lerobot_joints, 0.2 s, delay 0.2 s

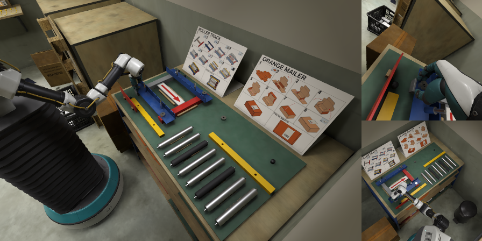R joints 35 18 82 49 -94 -55, 553 -261 62, 0 1 -100, 50 87 1, 24, tips 16 29 124, 24 65 125, 7 71 126, -10 40 66, -21 39 60. Torso joints 332. Base. Camera -35 -1069 757, 53 43 -73, 58 -81 -6
{"j1.pos": 34.6, "j2.pos": 18.0, "j3.pos": 81.9, "j4.pos": 49.4, "j5.pos": -94.3, "j6.pos": -54.6, "grip.pos": 25, "thumb_x.pos": 15.5, "thumb_y.pos": 29.0, "thumb_z.pos": 123.9, "index_x.pos": 24.1, "index_y.pos": 65.0, "index_z.pos": 125.4, "middle_x.pos": 7.2, "middle_y.pos": 70.7, "middle_z.pos": 126.1, "ring_x.pos": -9.6, "ring_y.pos": 39.8, "ring_z.pos": 66.1, "little_x.pos": -20.8, "little_y.pos": 39.5, "little_z.pos": 59.8, "t1.pos": 331.8, "forward.pos": 0.0, "left.pos": 0.0, "turn_left.pos": 0.0}

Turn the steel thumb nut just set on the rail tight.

{"j1.pos": 38.9, "j2.pos": 18.2, "j3.pos": 74.5, "j4.pos": 48.7, "j5.pos": -93.0, "j6.pos": -57.9, "grip.pos": 21, "thumb_x.pos": 15.8, "thumb_y.pos": 29.2, "thumb_z.pos": 124.0, "index_x.pos": 24.1, "index_y.pos": 65.1, "index_z.pos": 124.7, "middle_x.pos": 6.0, "middle_y.pos": 61.8, "middle_z.pos": 124.3, "ring_x.pos": -9.6, "ring_y.pos": 39.8, "ring_z.pos": 66.1, "little_x.pos": -20.6, "little_y.pos": 39.5, "little_z.pos": 60.0, "t1.pos": 331.7, "forward.pos": 0.1, "left.pos": 0.0, "turn_left.pos": 0.0}
